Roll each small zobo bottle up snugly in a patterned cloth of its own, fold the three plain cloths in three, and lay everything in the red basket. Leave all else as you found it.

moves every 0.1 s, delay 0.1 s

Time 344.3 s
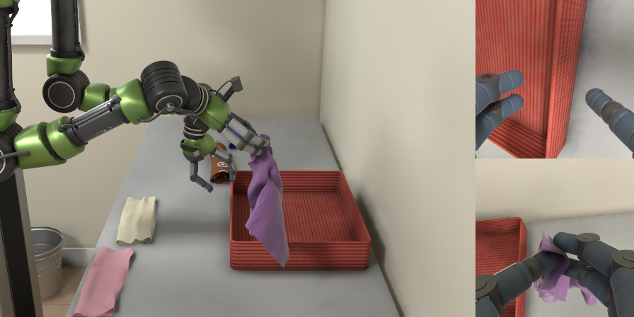C521 R513598528580560500500500400000t500497641i512507644m488507644e388596510 L490659618550587500413550501053t500536645i512465646m488466647e391596621

R492478500500500497500
R493484500
R496490500
hold
hold
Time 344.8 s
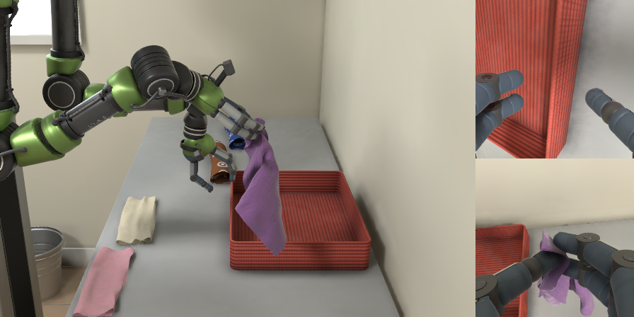C521 R511591528582558500500500400000t500497641i512507644m488507644e387596510 L490659618550587500413550501053t500536645i512465646m488466647e392596621

hold
hold
R498499500
hold
hold
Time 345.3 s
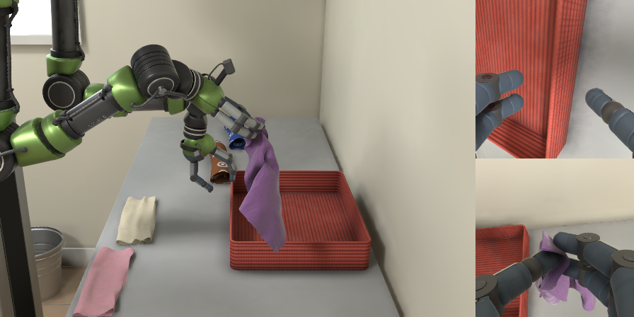C521 R511590528582557500500500400000t500497641i512507644m488507644e387596510 L490659618550587500413550501053t500536645i512465646m488466647e391596621

hold
hold
hold
hold
hold
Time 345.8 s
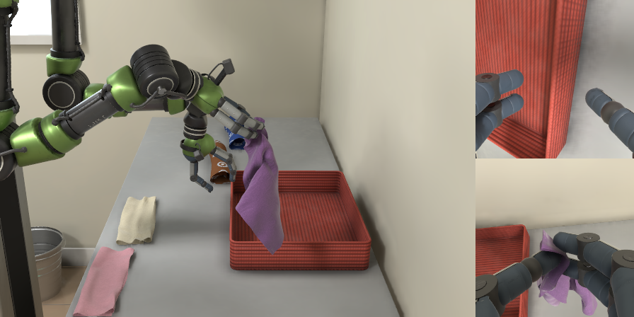C521 R511590528582557500500500400000t500497641i512507644m488507644e387596510 L490659618550587500413550501053t500536645i512465646m488466647e391596621

hold
hold
hold
hold
hold
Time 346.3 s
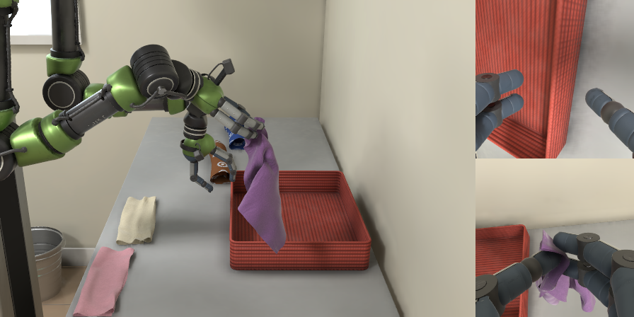C521 R511590528582557500500500400000t500497641i512507644m488507644e387596510 L490659618550587500413550501053t500536645i512465646m488466647e391596621

hold
hold
hold
hold
hold
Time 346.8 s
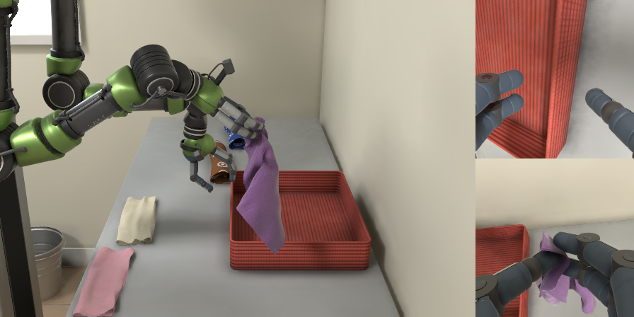C521 R511590528582557500500500400000t500497641i512507644m488507644e387596510 L490659618550587500413550501053t500536645i512465646m488466647e391596621

hold
hold
R499499500
R500499500 B499499500
R502499501 B497499500
R503499501 B496498500
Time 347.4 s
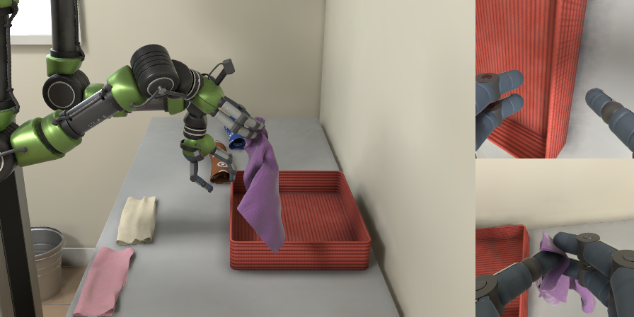C521 R511590528582557500499500400000t500497641i512507644m488507644e387596510 L490659618550587499413550501053t500536645i512465646m488466647e391596621

R504499502 B495498500
R505499503 B494497500
R508500504 B493497500
R509499505 B492496500
R511499506 B491495500
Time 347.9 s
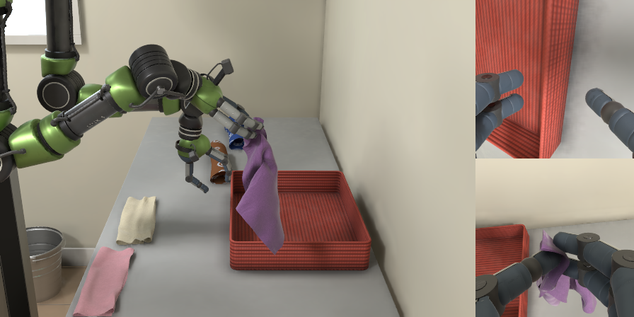C521 R510590528582557500500500400000t500497641i512507644m488507644e387596508 L487659617550587500413550501053t500536645i512465646m488466647e388596619

R511499506 B490495500
R512499506 B489495500
R514500507 B488495500
R515500508 B487494500
R516499509 B486493500
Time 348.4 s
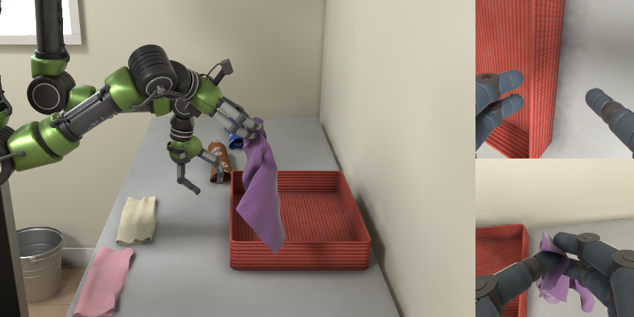C521 R510590527582557500499500400000t500497641i512507644m488507644e387597506 L481659614550587500413550501053t500536645i512465646m488466647e383596617

R517499509 B486493500
R517499508 B486493500
R518500508 B486493500
R519499510 B485493500
R519499510 B484493500
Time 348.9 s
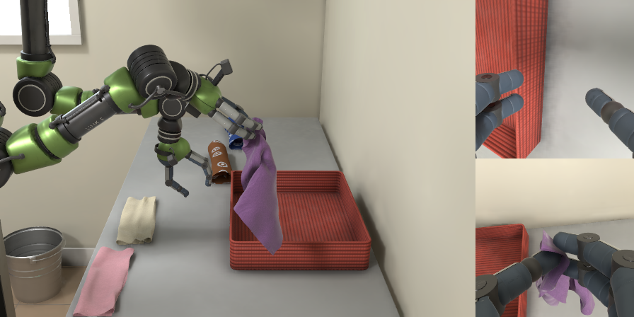C521 R510590527582557500499500400000t500497641i512507644m488507644e387597502 L474659610550587500413550501053t500536645i512465646m488466647e376596613

R519498510 B484493500
R518499510 B484492500
R519499510 B485492500
R519500510 B485492499
R520500509 B485493499
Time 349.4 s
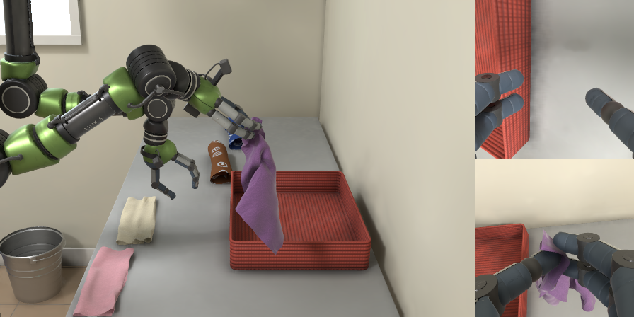C521 R510590527582557500499500400000t500497641i512507644m488507644e387597499 L465659606550587500413550501053t500536645i512465646m488466647e367596609

R519499509 B485493500
R518498509 B486494501
R516498509 B486494500
R516499509 B487494500
R515499508 B488494500
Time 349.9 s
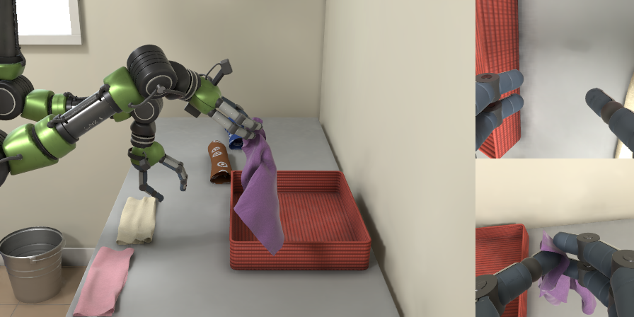C521 R510590527582557500499500400000t500497641i512507644m488507644e387595497 L458659603550587500413550501053t500536645i512465646m488466647e359596605

R515500507 B489494500
R514500507 B489494499
R513500506 B490495500
R511499506 B491496500
R509498506 B492497500
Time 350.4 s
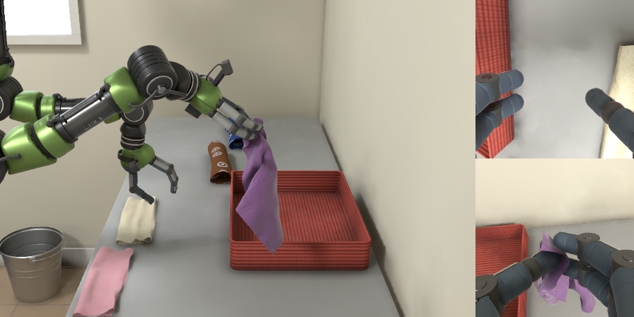C521 R510590527582557500499500400000t500497641i512507644m488507644e387594496 L452659599550587500413550501053t500536645i512465646m488466647e354596602

R508499506 B493497500
R507499504 B494497500
R506499503 B496498500
R504499501 B497499500
hold
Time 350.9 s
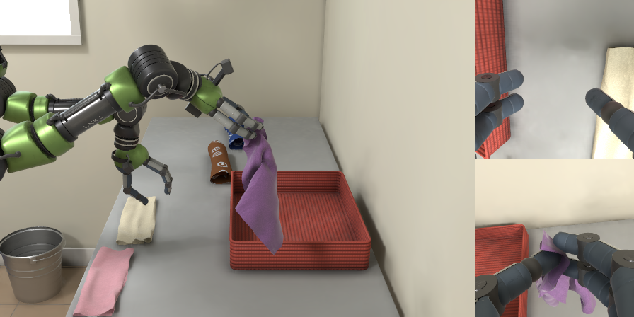C521 R510590527582557500499500400000t500497641i512507644m488507644e387593495 L449659598550587499413550501053t500536645i512465646m488466647e350596601

R501500501 B499499500
hold
hold
R498499500
hold
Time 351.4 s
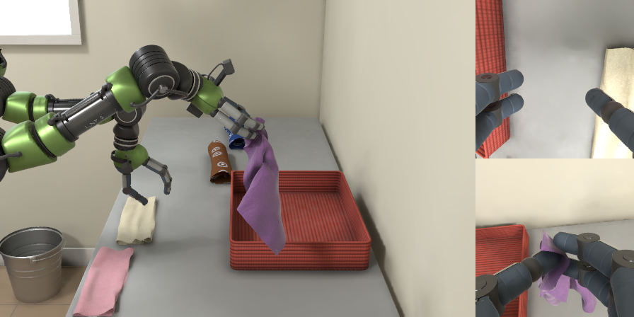C521 R511590528582557500499500400000t500497641i512507644m488507644e387593495 L448659598550587499413550501053t500536645i512465646m488466647e350596600

hold
R499499500
hold
hold
hold
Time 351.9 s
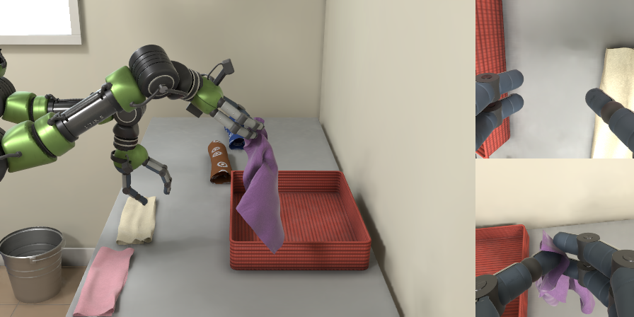C521 R511590528582557500499500400000t500497641i512507644m488507644e387593495 L448659598550587499413550501053t500536645i512465646m488466647e349596600

hold
hold
hold
hold
hold
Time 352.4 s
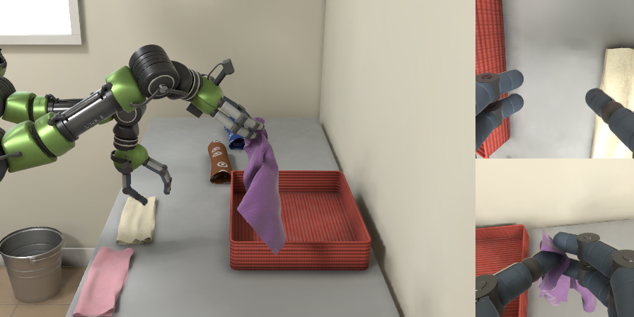C521 R511590528582557500499500400000t500497641i512507644m488507644e387593495 L448659598550587499413550501053t500536645i512465646m488466647e349596600

hold
hold
hold
hold
hold
hold
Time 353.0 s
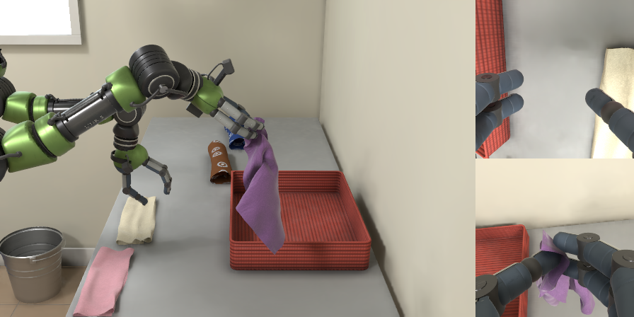C521 R511590528582557500499500400000t500497641i512507644m488507644e387593495 L448659598550587499413550501053t500536645i512465646m488466647e349596600

hold
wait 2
L500497499498499499500t500501500i500499500m500499500
L500495497496499499500t500502500m500498500
L501492495493498498500
L502489493490498498500t500502500i500498500m500498500
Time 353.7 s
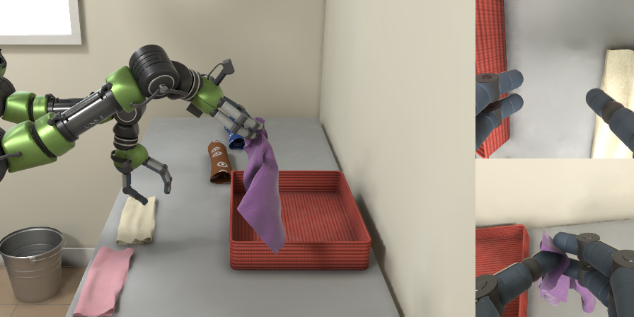C521 R511590528582557500499500400000t500497641i512507644m488507644e387593495 L449659598550586499414550500053t500536645i512465646m488465647e349596600

L504486490486496497500
L505484488483496497500t500502500i500497500m500498500
L506482486481495496500
L507482486481495496500t500502500i500498500m500498500
L507482484481495496500
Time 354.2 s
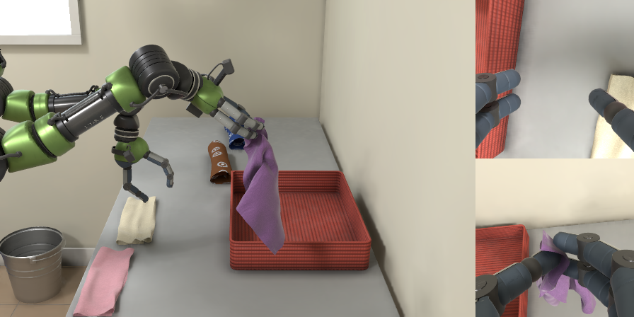C521 R511590528582557500499500400000t500497641i512507644m488507644e387593495 L451653593554583485416552486059t500539645i512463646m488463647e349596600

L508483484481495496500t500502500i500498500m500498500
L509483482480495496500m500498500
L509484482480495496500t500502500i500497500m500497500
L509485481480495496500m500498500
L509485480481495496500t500502500i500498500m500498500
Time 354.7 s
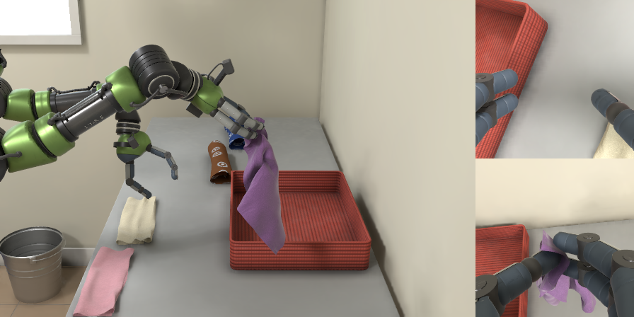C521 R511590528582557500499500400000t500497641i512507644m488507644e387593495 L454647586560574468420550466063t500541645i512460646m488460647e349596599

L510486479481495496500
L511487479481495495500t500503500i500498500m500497500
L511488478480495495500
L511488478480495495500t500503500i500497500m500497500
L512489477480495496500
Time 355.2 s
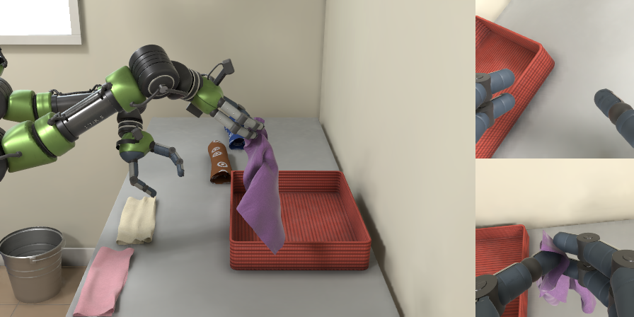C521 R511590528582557500499500400000t500497641i512507644m488507644e387593495 L459641578566560455426543448069t500544645i512458646m488457647e349596598

L512489476480495496500t500502500i500497500m500497500
L513490474480495496500t500502500m500498500
L513490473481495496500t500503500i500497500m500497500
L513491472481495496500t500502500m500498500
L514492472481495496500t500502500i500497500m500498500
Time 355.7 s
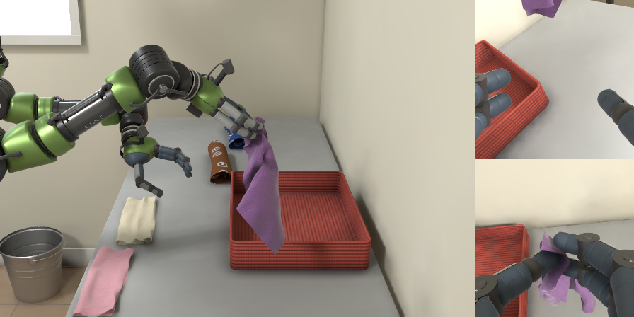C521 R511590528582557500499500400000t500497641i512507644m488507644e387593495 L465637568573542446432531433075t500547645i512455646m488454647e351597599

L514492472480495496500m500498500
L515493472480495496500t500503500i500497500m500497500
L515493471480495495500t500502500i500498500m500498500
L516494471481495496500t500502500i500498500m500498500
L514496473483495496500
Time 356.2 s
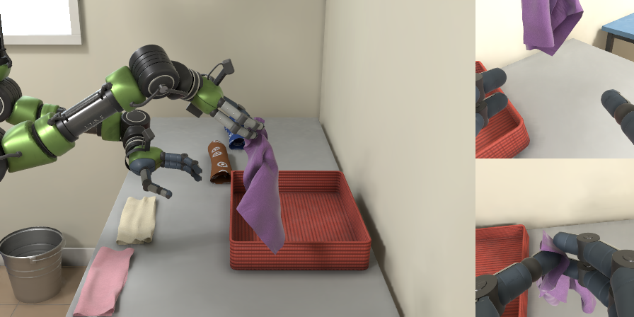C521 R511590528582557500499500400000t500497641i512507644m488507644e387593495 L470633557578525443438517423081t500549645i512451646m488452647e354597600

L512497477485496497500t500502500
L509497481488497497500t500501500m500499500
L506498486491498498500
L504498492
hold
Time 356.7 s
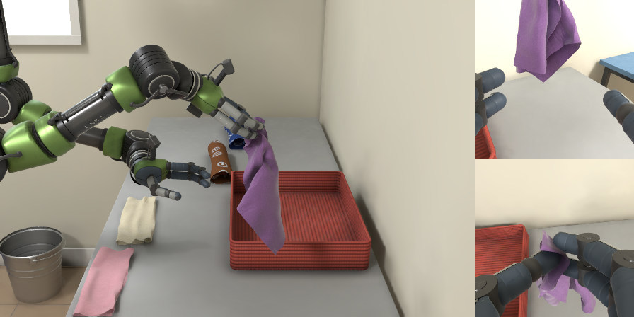C521 R511590528582557500499500400000t500497641i512507644m488507644e387593495 L476632547582508444444502417084t500551645i512450646m488450647e359597600

L500499499
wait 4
L499499499
hold
hold
hold
R498499500500499499500 L498500501
R497500500500497499500 L497500502
